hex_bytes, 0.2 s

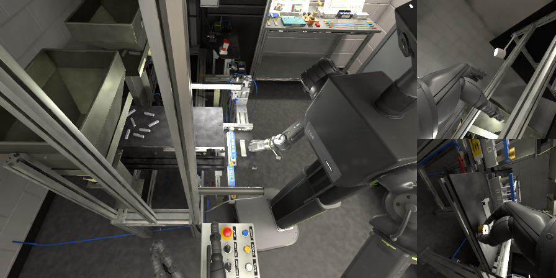R 284 950 574, -8 86 50, -98 0 -17, 9, tips 13 23 104, 13 53 105, 5 36 61, -8 34 54, -18 33 49. L -21 336 38, -31 -13 94, 84 43 34, 81, tips 13 10 103, 18 -89 104, 3 -89 105, -11 -90 102, -24 -88 86. Base. Camera 1793, 2 83 56, 100 -2 0

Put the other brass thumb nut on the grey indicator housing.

7A680176C800800800FFF7FA8147F88007F37FD8008017EF8008007EE8078007F4800800800800800800000800800800800800800800800800800800800800800800800800800
